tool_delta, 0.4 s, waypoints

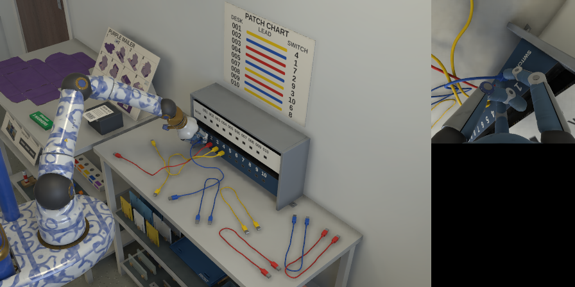R -58 1198 1645, 45 81 37, 61 -58 53, 19, tips 0 28 100, 12 2 142, -12 1 143. Base. Camera 1291, 0 59 80, 100 0 0

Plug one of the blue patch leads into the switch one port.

R500503506492499499485t500500500i486500493m515501493 B500500500
